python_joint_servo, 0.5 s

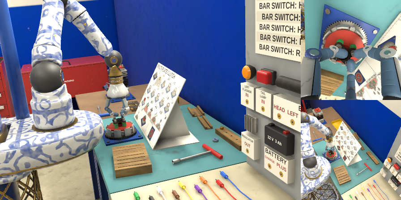R joints -76 34 -45 132 48 31 2, 329 203 888, 1 -1 -100, 99 -14 1, 15, tips 0 -16 133, 14 7 132, -14 8 132. Torso joints 576. Base. Camera 104 -1188 1355, 24 93 -28, 96 -28 -9
arm.servo_j([-1.335, 0.594, -0.777, 2.301, 0.831, 0.544, 0.036])
arm.gripper.move(0.015)
arm.move_thumb(0.000, -0.016, 0.133)
arm.move_index(0.014, 0.007, 0.132)
arm.move_middle(-0.014, 0.008, 0.132)
torso.move(0.576)
base.move(0.000, 0.000, 0.000)

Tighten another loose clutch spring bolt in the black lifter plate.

arm.servo_j([-1.218, 0.578, -0.656, 2.287, 0.765, 0.490, -0.321])
arm.gripper.move(0.013)
arm.move_thumb(0.000, -0.013, 0.133)
arm.move_index(0.012, 0.006, 0.133)
arm.move_middle(-0.012, 0.007, 0.133)
